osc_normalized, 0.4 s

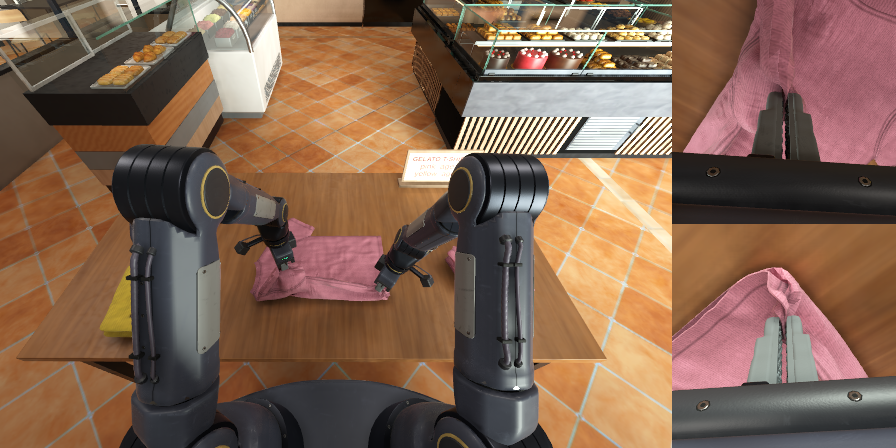R 449 -132 855, 0 23 -97, -84 53 13, 4. L 480 151 924, 0 0 -100, 89 46 0, 2. Base. Head 0 49. Camera 52 0 1592, 66 0 -75, 0 -100 0

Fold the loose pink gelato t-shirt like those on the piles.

[-0.075, 0.010, 0.043, -0.088, -0.082, 0.390, 0.95, -0.163, 0.069, 0.112, -0.005, -0.005, -0.341, 0.96, 0.000, 0.000, 0.000, 0.000, 0.000]
